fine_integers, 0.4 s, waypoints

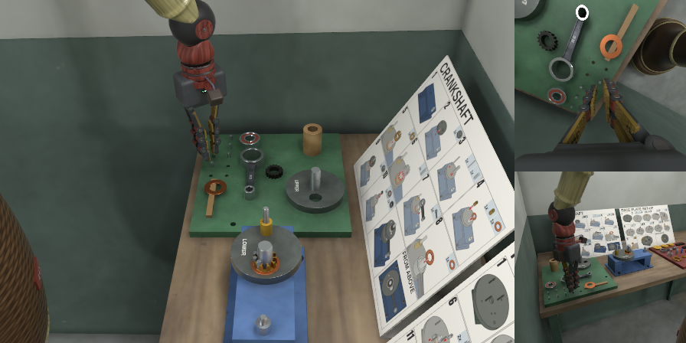R 567 181 65, 0 0 -100, -98 -18 0, 13. Camera 418 -713 743, 21 74 -64, 95 -31 -4
56734,18069,6461,24130,-20107,85,1299

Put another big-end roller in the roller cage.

56822,18069,3965,24095,-20117,81,1241
